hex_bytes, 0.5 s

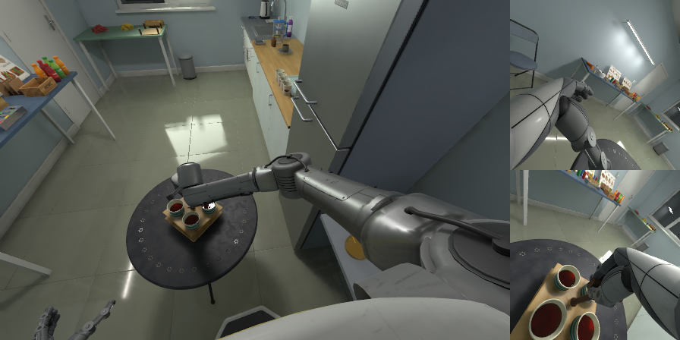R -299 700 474, 0 100 0, -71 0 71, 0, tips 18 44 133, 24 53 134, 7 55 135, -11 69 130. L -457 627 67, -15 25 96, 99 1 15, 104, tips 8 20 128, 25 -122 129, 6 -123 129, -11 -123 125. Base. Head -17 49. Camera 825, 0 75 66, 100 0 0

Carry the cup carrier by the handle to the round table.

7FF7FD86C800800800FFF800800800800800800800800800800800800800800800800800800000800800800800800800800800800800800800800800800800800
